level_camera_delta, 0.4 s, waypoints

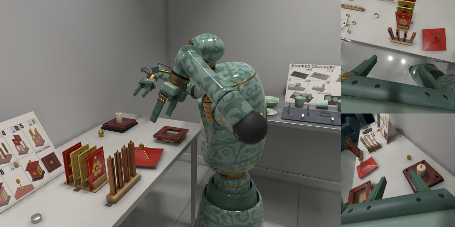R -199 446 1608, -52 53 -67, -76 7 64, 66. L -37 321 888, -43 90 4, 40 15 90, 110. Base. Camera 649, -1 33 94, 100 2 0

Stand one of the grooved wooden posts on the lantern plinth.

R581433394487489490500 L500500500 B500500500
